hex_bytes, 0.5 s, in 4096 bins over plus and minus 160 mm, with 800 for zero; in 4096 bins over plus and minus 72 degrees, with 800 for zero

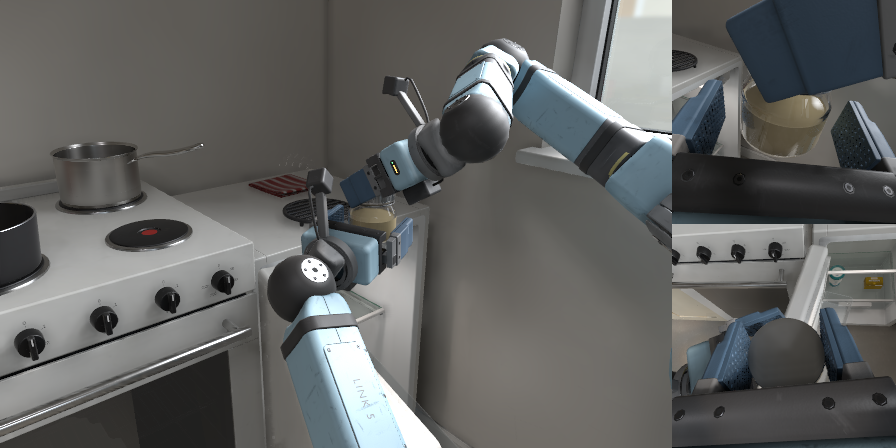R 45 200 687, -65 55 53, 63 0 77, 58. L 49 254 675, 49 -11 86, 87 0 -50, 94. Camera 1285, 0 35 94, 100 -1 0

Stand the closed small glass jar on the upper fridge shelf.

7E39329127AA8008387D8A537F0420800800800000
